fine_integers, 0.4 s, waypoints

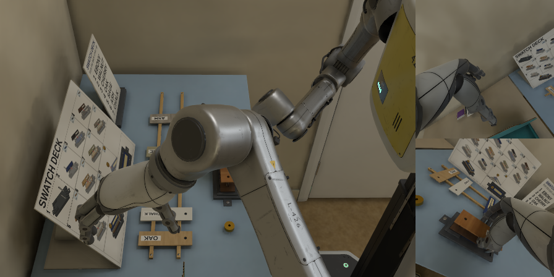R 430 -173 66, 2 0 -100, 100 0 2, 38, tips 14 24 134, 26 77 135, 7 78 135, -11 47 60. L 617 301 479, 0 0 -100, -100 0 0, 104, tips 9 10 133, 25 -112 135, 6 -113 135, -11 -113 131. Base. Camera 527 689 1076, -3 -69 -73, -100 2 2
42953,-17339,6595,22045,22133,245,3773,1416,2353,13375,2594,7735,13506,692,7756,13523,-1090,4675,6016,61722,30058,47864,22198,-22198,-9,10370,876,1000,13306,2487,-11244,13485,649,-11260,13530,-1133,-11327,13128,0,0,0

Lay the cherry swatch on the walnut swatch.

43098,-17330,6222,22186,21892,311,2269,1316,3455,13173,2532,7201,13410,663,7258,13403,-1089,4682,6017,61717,30060,47867,22194,-22195,-7,10370,876,999,13306,2488,-11244,13485,649,-11260,13531,-1133,-11326,13128,-5,-2,1
